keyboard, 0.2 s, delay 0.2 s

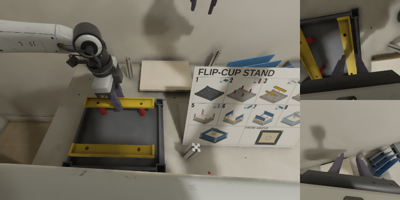R 184 208 533, 24 82 52, 91 0 -42, 50. L -118 438 287, 10 99 -1, 2 1 100, 37. Base. Head 3 56. Camera 1330, 0 83 56, 100 0 0

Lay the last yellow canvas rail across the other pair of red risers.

L> f5 x37
